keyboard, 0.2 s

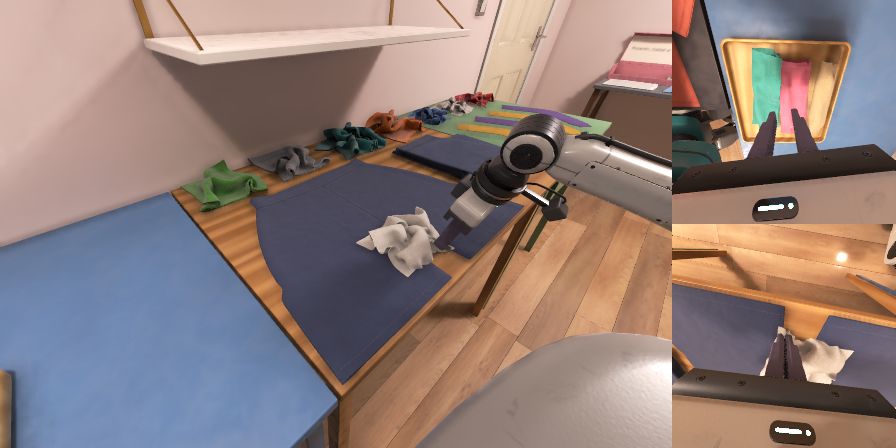R 224 385 435, -13 94 32, -74 12 -66, 3. L -501 232 -79, 13 98 16, -78 0 62, 28. Base. Head -35 38. Camera 403, 0 61 79, 100 0 0

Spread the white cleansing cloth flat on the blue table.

R> r2
